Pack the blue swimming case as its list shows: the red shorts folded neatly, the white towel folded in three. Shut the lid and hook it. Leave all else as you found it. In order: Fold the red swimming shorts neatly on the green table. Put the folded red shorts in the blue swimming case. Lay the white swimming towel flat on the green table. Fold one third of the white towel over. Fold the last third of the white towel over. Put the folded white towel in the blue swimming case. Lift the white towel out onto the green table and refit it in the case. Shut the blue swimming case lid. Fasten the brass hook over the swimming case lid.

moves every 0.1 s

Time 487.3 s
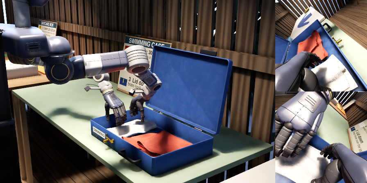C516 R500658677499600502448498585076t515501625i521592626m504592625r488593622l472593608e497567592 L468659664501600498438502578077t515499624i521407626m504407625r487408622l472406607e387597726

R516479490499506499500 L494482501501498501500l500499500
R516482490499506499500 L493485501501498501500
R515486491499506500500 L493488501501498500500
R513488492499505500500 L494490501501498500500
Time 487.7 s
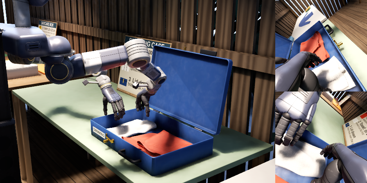C516 R507650673500600500455500589077t515500625i521592626m504592625r488593622l472594607e498561588 L466652665500600500435501576078t515500624i521407626m504407625r487407622l472405607e386593728

R507493495
R501498498500501500500 L499499500
L499500500
hold
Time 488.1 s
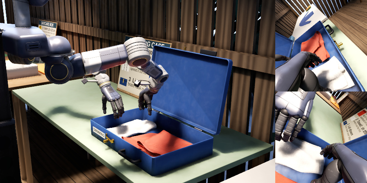C516 R509648672500600500458500591077t515500625i521592626m504592625r488593622l472594607e498560587 L465651665500600500435500576078t515500624i521407626m504407625r487407622l472405607e385592728

hold
hold
L499499499
hold
hold
L500500499
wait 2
Lt505497501i500497499m500499500
Lt530481500i501486496m500489501r500496499l500499500
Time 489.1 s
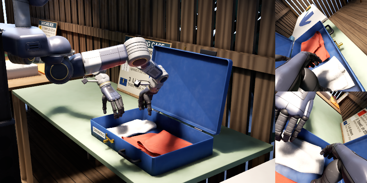C516 R509648672500600500458500591077t515500625i521592626m504592625r488593622l472594607e498560587 L465651665500600500435500576078t516500625i521406625m504407625r487407622l472405607e385592728

Lt553454488i504465485m500470497r499485497l498495498
Lt552431469i505461479m500456489r497467490l494487493
Lt521421454i504469479m500454478r496461483l490476483
Lt490436459i502483485m500470480r497469483l490477481
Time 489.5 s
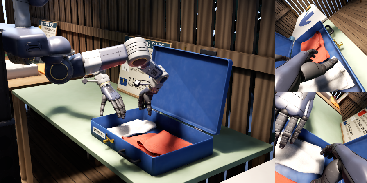C516 R509648672500600500458500591077t515500625i521592626m504592625r488593622l472594607e498560587 L465651665500600500435500576063t574447607i525370609m504369620r485383617l469397603e385592728

Lt480462474i501491491
Lt487486491i499499500m500497497l496492490
Lt495505505i494522519m500521515r500508506l499500499
Lt495521513i491555530m500569520r502546518l502521514
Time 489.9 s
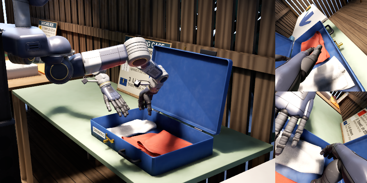C516 R509648672500600500458500591077t515500625i521592626m504592625r488593622l472594607e498560587 L465651665500600500435500576026t558398575i524362604m504352608r483362604l460379588e385592728

Lt485536513i492582523m501600489r505588498l510562512
Lt472544503i496567509m502581459r506587461l516578482
Lt471539497m501541452r505552451l513557460
Lt480524495i501513497m501510473r502515467l509522464
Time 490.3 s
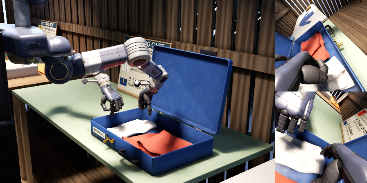C516 R509648672500600500458500591077t515500625i521592626m504592625r488593622l472594607e498560587 L465651665500600500435500576000t533443586i516444627m505454584r489459580l474459579e385592728

L499499499t490510495i500504499l504503484
Lt496504496r500500494l501500494
L498502497t497503498i500503499m500500499r500499495l500500495
L496506494499501501500i501505499l500500497
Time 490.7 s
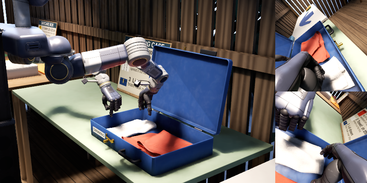C516 R509648672500600500458500591077t515500625i521592626m504592625r488593622l472594607e498560587 L465651665500600500434500576000t522454581i517448626m506457575r490460567l477461561e385592728

L495509491499502502500
L495512490499502502500
L494514489499502502500e504507497
L493515488498502502500e504508496
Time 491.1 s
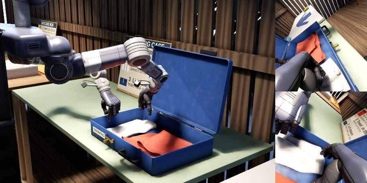C516 R509648672500600500458500591077t515500625i521592626m504592625r488593622l472594607e498560587 L463656660497600498437499578000t521455581i517452625m506456574r490460566l478461560e387595727

L493515487498502502500e504510495
L493515487499502502500e504509495
L494513489499502501500e504508495
L495511491499501501500
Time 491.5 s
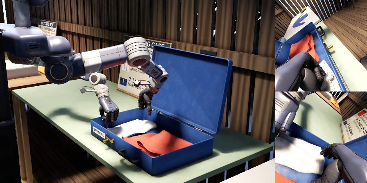C516 R509648672500600500458500591077t515500625i521592626m504592625r488593622l472594607e498560587 L460663655494600496439500580000t521456581i517452625m506456574r490460566l478461560e388598725

L496507493499501501500
hold
L499500499
hold
hold
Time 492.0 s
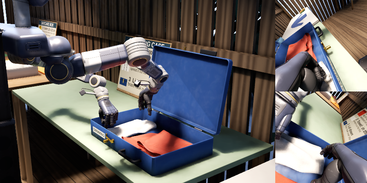C516 R509648672500600500458500591077t515500625i521592626m504592625r488593622l472594607e498560587 L460665653493600495440500580000t521456581i517452625m506456574r490460566l478461560e389600724

L499503500
L498507500
L498510499
L498511499
